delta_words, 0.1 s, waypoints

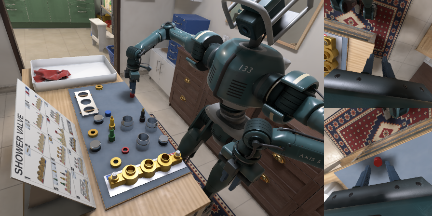R -91 585 939, 1 100 -1, 33 -1 -95, 43. L 274 505 339, 0 100 0, 54 0 -84, 24. Base. Camera 649, 8 59 80, 99 -13 0

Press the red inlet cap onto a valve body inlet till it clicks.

R up 1 tipaway 0 L right 0 B500500500
